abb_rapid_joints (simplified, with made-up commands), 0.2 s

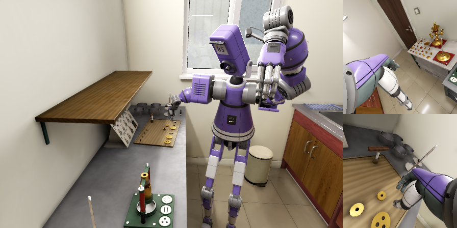R joints -60 -2 62 109 33 -63 91, -246 -528 76, 3 2 -100, -79 -62 -4, 33, tips 15 23 125, 24 71 125, 6 70 125, -10 40 66. L joints 131 12 -42 54 48 -112 26, 586 121 620, 0 0 -100, -100 0 0, 96, tips 15 12 123, 21 -106 124, 4 -106 125, -13 -107 122. Torso joints 472. Base. Camera 1240 104 783, -85 -36 -38, -39 92 0
T_ROB_R: MoveAbsJ [-59.8,-2.5,62.1,109.0,32.7,-62.7,91.5], v10, fine, tool0;
T_ROB_R: g_MoveTo 32.6;
T_ROB_R: Set_thumb [14.7,23.0,124.7];
T_ROB_R: Set_index [24.3,70.8,125.2];
T_ROB_R: Set_middle [5.8,70.5,125.2];
T_ROB_R: Set_ring [-9.8,40.4,65.9];
T_ROB_L: MoveAbsJ [131.3,11.9,-41.7,54.1,47.6,-112.5,26.2], v10, fine, tool0;
T_ROB_L: g_MoveTo 96.0;
T_ROB_L: Set_thumb [15.1,12.0,123.1];
T_ROB_L: Set_index [21.1,-105.7,124.2];
T_ROB_L: Set_middle [4.0,-106.2,125.3];
T_ROB_L: Set_ring [-12.5,-106.9,121.5];
Set_torso [471.8];
Set_base [0.0,0.0,0.0];

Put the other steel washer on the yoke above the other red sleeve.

T_ROB_R: MoveAbsJ [-62.1,-1.6,58.2,102.0,31.5,-57.1,96.2], v300, fine, tool0;
T_ROB_R: g_MoveTo 33.1;
T_ROB_R: Set_thumb [14.7,22.4,124.0];
T_ROB_R: Set_middle [5.8,69.6,125.2];
T_ROB_R: Set_ring [-9.9,39.9,65.3];
T_ROB_L: MoveAbsJ [131.4,11.9,-41.7,54.0,47.6,-112.5,26.2], v10, fine, tool0;
